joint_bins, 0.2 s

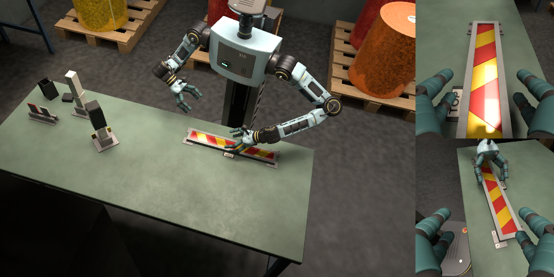R joints -3 29 3 135 -93 96 -138, 327 -106 169, -2 82 -57, 100 2 0, 89, tips 19 -53 131, 19 53 131, -19 53 131, -19 -53 131. L joints -16 67 -15 126 -81 42 -151, 353 139 54, 20 -79 -58, -97 -24 0, 83, tips 19 50 131, 19 -49 131, -19 -50 131, -19 50 132. Torso joints 641. Base. Camera 1228 444 1297, -53 -27 -80, -51 86 5

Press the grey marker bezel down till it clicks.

128 128 128 128 128 128 128 204 128 128 128 128 128 128 128 128 128 128 128 128 128 128 128 128 128 128 128 190 128 127 128 128 129 128 128 129 128 128 128 128 128 128 128 128
